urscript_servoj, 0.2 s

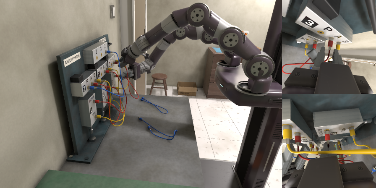R joints -1 64 7 76 -58 -62 112, 687 -14 215, 64 76 -14, -1 -17 -98, 5. L joints -12 50 -4 81 81 20 -43, 692 -23 293, 64 -48 -60, 1 -77 63, 26. Torso joints 684. Base. Camera 429 1015 592, 13 -90 -42, -99 -14 0
servoj([-0.0131, 1.1222, 0.1171, 1.3222, -1.0110, -1.0781, 1.9534]) # right
rq_move(242) # right
servoj([-0.2097, 0.8647, -0.0785, 1.4093, 1.4051, 0.3515, -0.7576]) # left
rq_move(185) # left
set_torso([0.684])
set_base([0.000, 0.000, 0.0000])

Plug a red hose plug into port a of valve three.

servoj([-0.0143, 1.1506, 0.0989, 1.2814, -1.0249, -1.0598, 1.9841]) # right
rq_move(255) # right
servoj([-0.2083, 0.8698, -0.0796, 1.4048, 1.3994, 0.3530, -0.7522]) # left
set_base([0.000, 0.000, -0.0001])
